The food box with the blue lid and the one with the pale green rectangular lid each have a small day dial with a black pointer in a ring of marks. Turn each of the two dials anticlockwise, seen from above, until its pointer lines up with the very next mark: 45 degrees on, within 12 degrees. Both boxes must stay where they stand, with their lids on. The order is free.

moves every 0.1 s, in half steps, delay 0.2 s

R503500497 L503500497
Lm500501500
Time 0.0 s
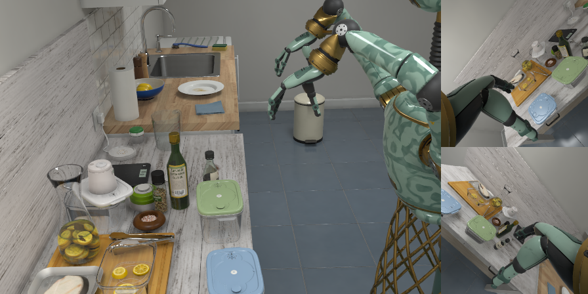C526 R551603582500600500400500501081t513490603i518589604m503590605e604591616 L539600497500600500600500500081t513510603i518411604m503411605e600577460

Li498500500m500516499
Li496500500m500537488
Li496500500m501547468
Li497500500m502535463
hold
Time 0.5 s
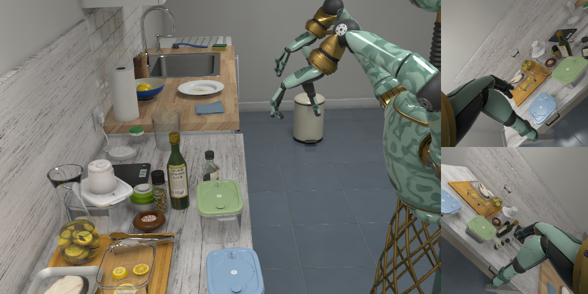C526 R551603582500600500400500501081t513490603i518589604m503590605e604591616 L539600497500600500600500500068t513510603i514411604m504448592e600577460

hold
Lm500501494
Lm500500496
Rm500499500
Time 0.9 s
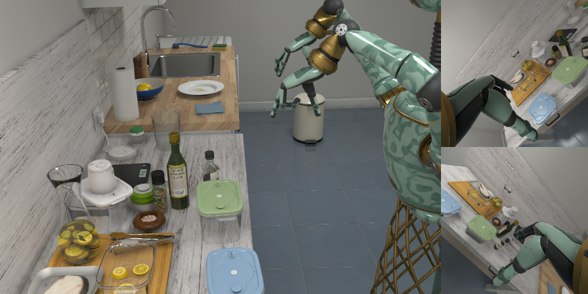C526 R551603582500600500400500501081t513490603i518589604m503590605e604591616 L539600497500600500600500500060t513511603i513411604m505464566e600577460

Ri498500500m500484499
Ri496500500m500463488 Lm500500499
Ri496500500m501453468
Ri497500500m502465463
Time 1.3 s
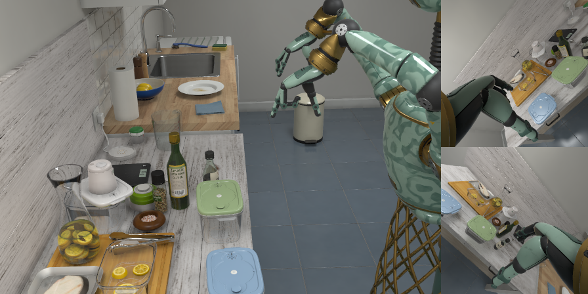C526 R551603582500600500400500501078t513490603i516589604m503571603e604591616 L539600497500600500600500500061t513511603i513411604m505464563e600577460

hold
hold
Rm500499494
Rt500501500m500500496 Lt500499500
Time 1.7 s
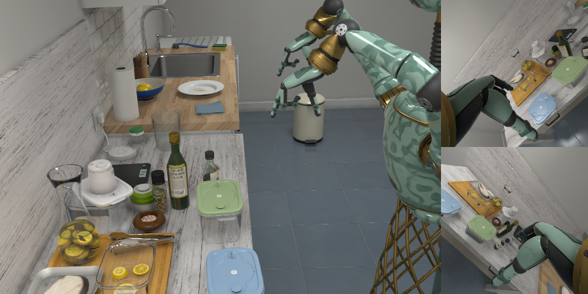C526 R551603582500600500400500501060t513489603i513589604m505537567e604591616 L539600497500600500600500500061t513511603i513411604m505464562e600577460

R494504497500502500500t500508501i500492501m500500497 L497508497t500492501i500508501
R482512496500504500500t500511498i500489497 L487518498t500489498i500511497
R465522493499506501500t500514492i500486490 L473534498t500487492i500514490
R449532488497508503500t500513487i500488487 L462548498500498500500t500487487i500512487
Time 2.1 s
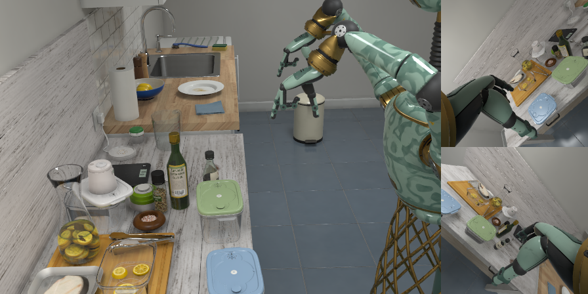C526 R549604581500600500400500502049t513497604i513581605m505536563e603591615 L537602497500600500600500500049t513503604i513419605m505464562e599578460

R439540487496512501500t500510489i500490490 L456556498t500489489i500510490
R436544487496512501500t500510493i500490495 L453560498501498501500t500489493i500510495
R438544488497512503500t501509497i501490499 L456562498t501491497i501510499
R441546488497512503500t501512499i501489500 L459562498501498501500t501488499i501512500
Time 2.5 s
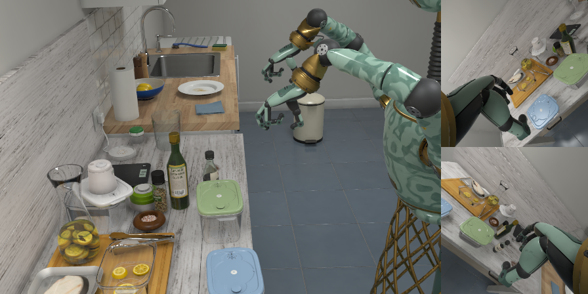C526 R536612579500600497400500510027t513512591i513565591m505536563e597592613 L527614497501600500600499501027t513488591i513434591m505464562e593582461

R442548490497512503500t500503499i500498499m500500499 L462564498t501490500i501512501
R442550490496512504500t501510497i502492496m500500498 L463566500499498501500i501505500
R444552488496512504500t500501500i500497500m500501500 L466568500t501496500i501505500
R444554488497512503500t500501500i500496500m500500501 L466570500501498501500t500495500
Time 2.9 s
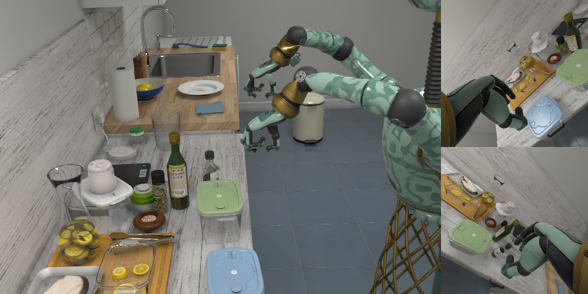C526 R522623577499600495402500519013t514521590i515557590m505536562e589595608 L518628498500600500600500503008t514476591i515447592m505464562e586587462

R445558490496512501500t501508497i502489496m500500499 L467572498501498501500t500503499i501504498
R448560490496512501500t500501500i500499500m500500501 L470572498t500494496i502512494m500500498
R452562491497512503500t501508498i501494498m500500499 L475572500501498501500t500498500i499500500m500500501
R456564493496512504500t500497502i498507503m500500501 L477574500t500498501i499497502m500500501
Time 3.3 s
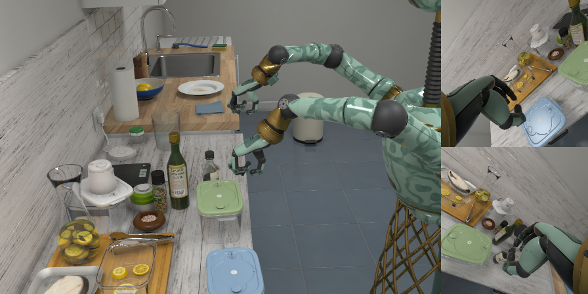C526 R509635575498600492404500527002t515527588i516548588m505536561e581599602 L510644498500600500600500504003t515474590i516453590m505464562e579593465

R459566493496514504500 L482574498499498501500t500500502
R463568491497514503500 L484574498499498501500t501495497i501505497m500500499
R468570493497512503500 L487576498500498500500t500499500i500499500m500499500
R472574494496512504500 L489578500501498501500m500499500
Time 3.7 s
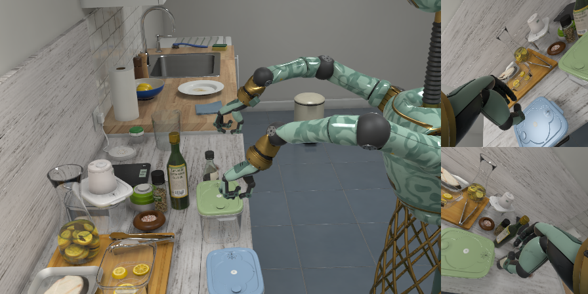C526 R499650574496599490407500537008t514525590i515554591m505536562e574606596 L504660498500600500600500505000t515470590i515452591m505464562e573601468

R479576496497512503500 L492578500501496501500m500500501
R486578497496512501500 L494578500
R490572499497512503500 L499572499
R497560497497510503500 L503560500
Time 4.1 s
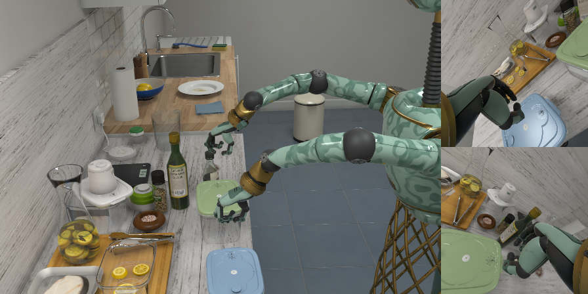C526 R493667573494599488410500545009t514524590i515555591m505536562e570616590 L501677498500600500600500507001t515470590i515450591m505463563e569611471

R504546499499508501500 L506546500499498501500
R508534500499506501500 L507534499
R508520500 L507518499
R508506500 L507506499
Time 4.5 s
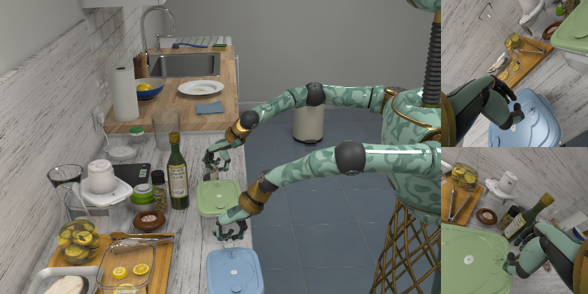C526 R491678573492599487413500550009t514524590i515555591m505536562e568622587 L500688498500600500600500508001t515470591i515450591m505463563e567618474

hold
hold
hold
hold
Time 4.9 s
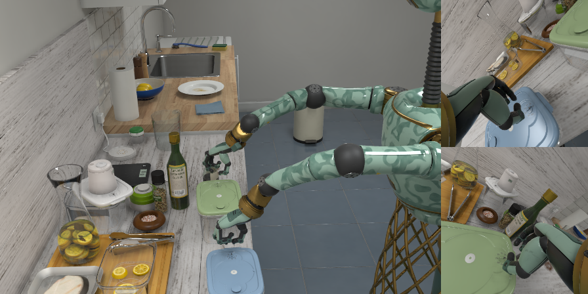C526 R491679573492599487414500550009t514524590i515555591m505536562e568623586 L500689498500600500600500508001t515470591i515450591m505463563e567618474

L508500500
L511500500
L513498499
L511498497
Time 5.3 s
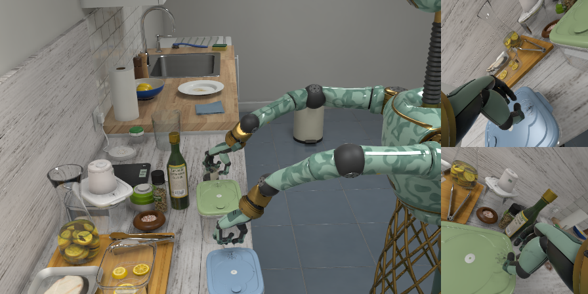C526 R491679573492599487414500550009t514524590i515555591m505536562e568623586 L501689498500600500600500508001t515470591i515450591m505463563e567618474

hold
hold
hold
R510520499 L507518499
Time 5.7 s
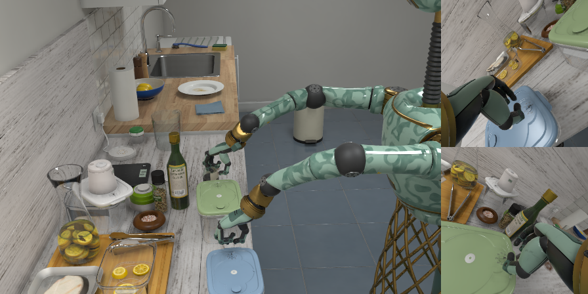C526 R491679573492599487414500550009t514524590i515555591m505536562e568623586 L501689498500600500600500508001t515470591i515450591m505463563e567618474

R513538499 L507536499
R513540499 L507540499
R510536499 L507536499
R509526497 L507526499501500501500
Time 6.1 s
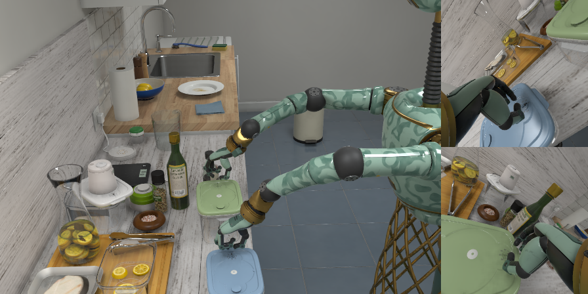C526 R492685573492599487414500550009t514524590i515555591m505536562e568626586 L501695498500600500600500508001t515470591i515450591m505463563e567622475

R510514499 L507516499
R511506500
Ri500500501
R508502500 L508502500i500501500
